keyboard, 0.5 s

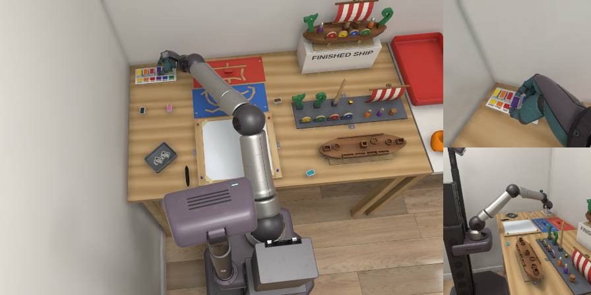R -293 1211 924, -66 75 -10, -13 1 99, 14, tips 15 28 124, 15 68 125, 7 45 63, -10 42 56, -22 42 51. Base. Camera 1283, -3 91 42, 100 3 0

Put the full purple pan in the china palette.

> a7 f25 w19 e1 l3 x14
